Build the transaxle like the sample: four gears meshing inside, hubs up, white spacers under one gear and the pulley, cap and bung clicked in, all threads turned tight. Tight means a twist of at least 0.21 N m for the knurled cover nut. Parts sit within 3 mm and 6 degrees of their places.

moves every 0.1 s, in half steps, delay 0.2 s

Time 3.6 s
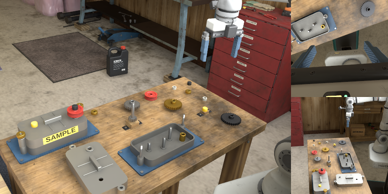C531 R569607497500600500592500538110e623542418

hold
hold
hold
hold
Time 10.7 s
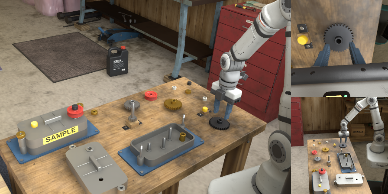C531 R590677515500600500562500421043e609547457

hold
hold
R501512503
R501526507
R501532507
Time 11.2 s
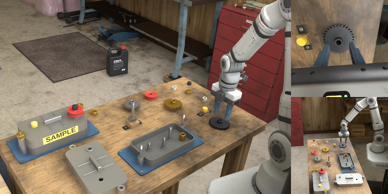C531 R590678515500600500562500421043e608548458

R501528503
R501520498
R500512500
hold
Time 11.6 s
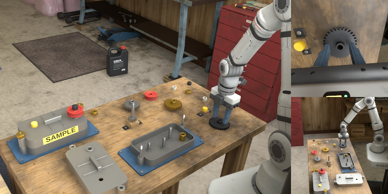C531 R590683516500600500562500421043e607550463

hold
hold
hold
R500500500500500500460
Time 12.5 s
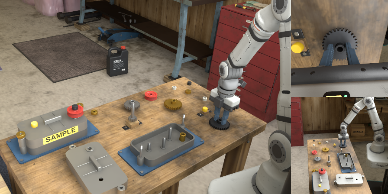C531 R590685516500600500562500421023e606550464

R500496500
R498482499
R497460497
R489436491
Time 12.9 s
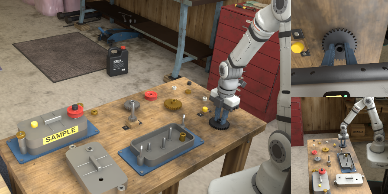C531 R590685516500600500562500421022e606550464

R476418484
R455416473
R438424461
R423440451
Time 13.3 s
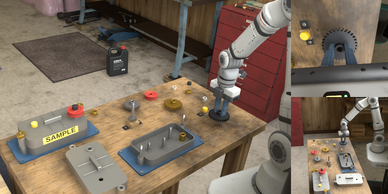C531 R587671514500600500562500421022e609547454

R415454445
R410470441
R408480440
R408486440
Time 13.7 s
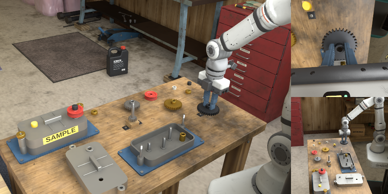C531 R571660504501600500562500421022e609544442

R405488441
R405490441
R406492439500500500500
R404496439
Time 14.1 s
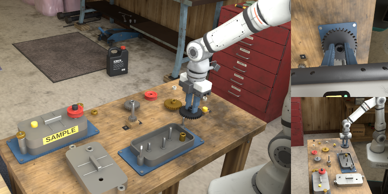C531 R551657491501600500562500421022e607544438

R403500440
R405510441
R409522443
R421542450
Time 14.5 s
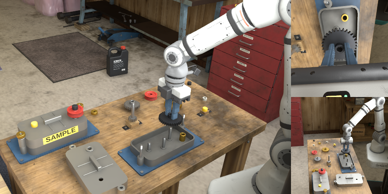C531 R532657479501600501562500421022e599545438

R438558461
R464560478
R484554491
R496536498
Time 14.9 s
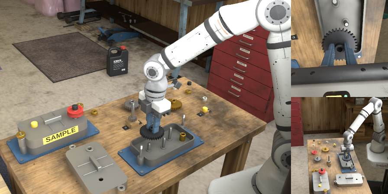C531 R518666469501600500562500421022e586548440

R500520500
hold
hold
hold
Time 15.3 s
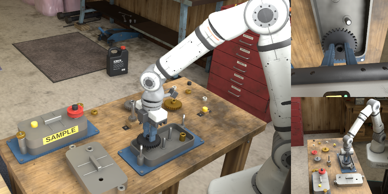C531 R516673468501600500562500421022e580551442

R503498499
R504500495
R505502493
R502504496
R501504498
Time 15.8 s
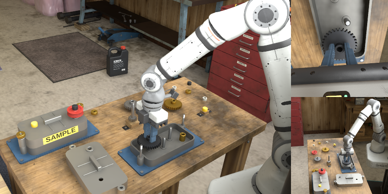C531 R517674468500600500562500421022e580551442

R500504500
R501504498
R500504500
R500504500
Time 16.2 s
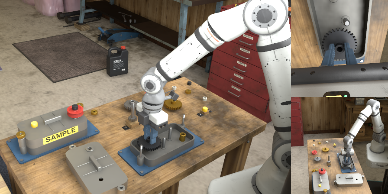C531 R517675468501600500562500421022e580551442

R500506500
R502506501
R502508501
R500508500
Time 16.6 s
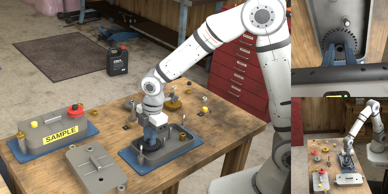C531 R517677468501600500562500421022e579552442

R500508500
R500506500
R500506500
R500508500
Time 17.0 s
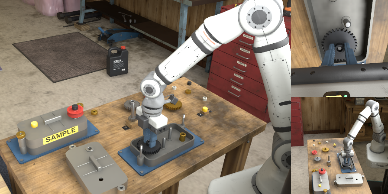C531 R517679468501600500562500421022e577552443

R500508500
R502508501
R500506500
R500504500
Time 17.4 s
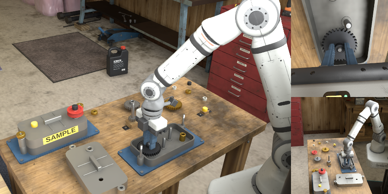C531 R517681468501600500562500421022e576553444

hold
hold
R500498500
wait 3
R500500500500500500520
hold
hold
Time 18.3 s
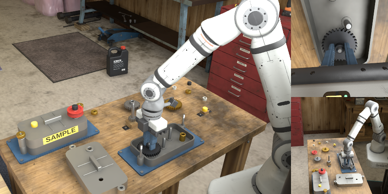C531 R517681468501600500562500421022e576553444

hold
hold
hold
R500494500
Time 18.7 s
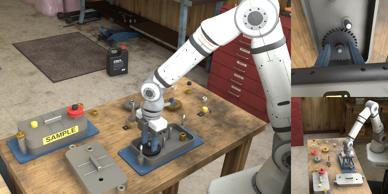C531 R517681468501600500562500421042e575553444

R500480500
R502460505
R506436518
R513426538
R520436567
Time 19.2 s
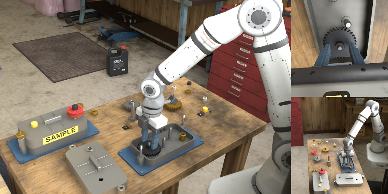C531 R517677468500600500562500421042e578552443

R526458589
R529484603
R531500608
R530508610
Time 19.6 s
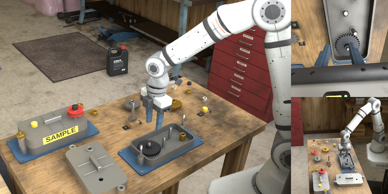C531 R521665480500600500562500421042e586549444

R531508608
R531508608
R531508608
R530510610
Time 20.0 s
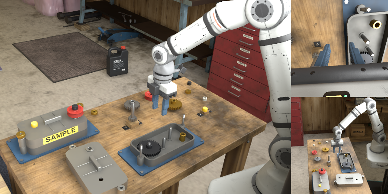C531 R527666503500600500562499421042e585552454

R531510608
R531508608
R531508608
R531508608
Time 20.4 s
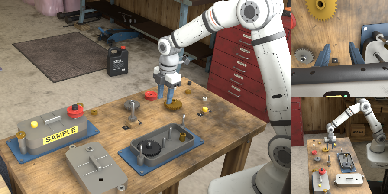C531 R533667525501600500562499421042e584557466

R530510610
R530510610
R531510608
R531508608
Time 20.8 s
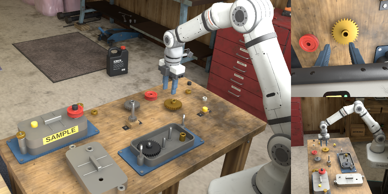C531 R539669548501600500562499421042e584565479

R529512607
R529522603
R524532588
R519538560
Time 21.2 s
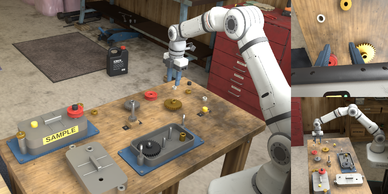C531 R546671570501600500562499421042e584576494

R510536532
R503526514
R500514504
hold
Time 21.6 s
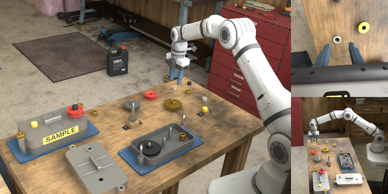C531 R549679584501600500562499421042e584588503

hold
hold
hold
R499512502
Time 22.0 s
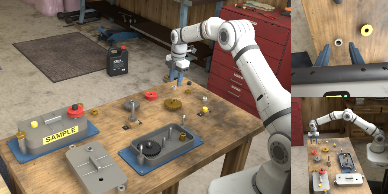C531 R550681585501600500562500421042e584589504

R500526504
R500534504
R501530503
R500518500
R500510500
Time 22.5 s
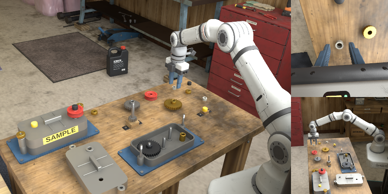C531 R549685585501600500562500421042e584591505

hold
hold
hold
R500500500500500500471
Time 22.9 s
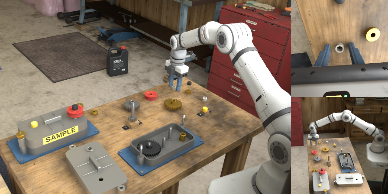C531 R549688585501600500562500421042e584592506

hold
hold
hold
hold
hold
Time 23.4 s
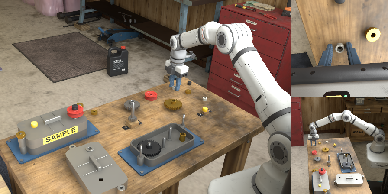C531 R549688585501600500562500421026e583593506

R501496498
R500482494500500500493
R498466484500500500504
R493452458
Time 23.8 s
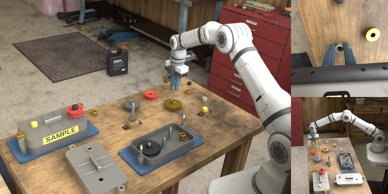C531 R550688585501600500562500421019e584592506

R491450429
R487454406
R488460393
R486466388
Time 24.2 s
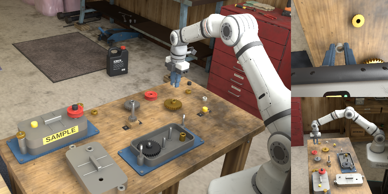C531 R548678575501600501562500421019e584583499

R486470388
R484474387
R484476387
R486474388
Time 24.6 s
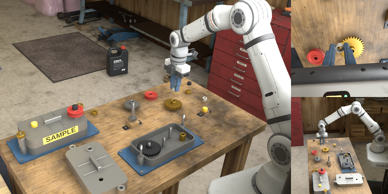C531 R545672552501600501562500421019e586567484

R486474388
R486476388
R484476387
R484476387
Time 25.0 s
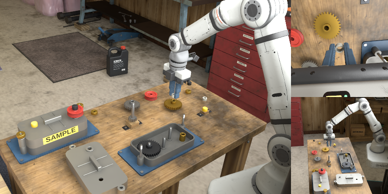C531 R542667529501600501562500421019e588557468

R486478388
R486484388499500502500
R485492390
R485506396
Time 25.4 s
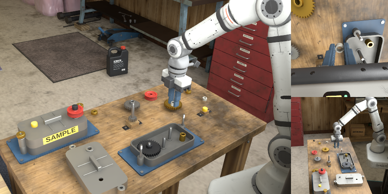C531 R539662506501600501562500421019e592549453

R487520412
R493536443
R496544474
R499536493
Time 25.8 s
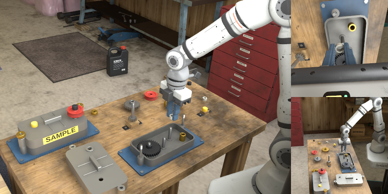C531 R537664486500600501562501421019e596546443

R498520499
R500506500
hold
hold
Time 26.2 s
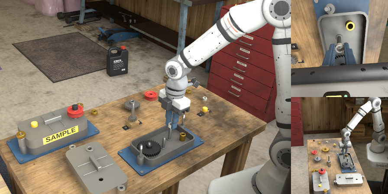C531 R536670484500600500562500421019e592547445

R500502500
R500504500
R500506500
R500508500
R500508500
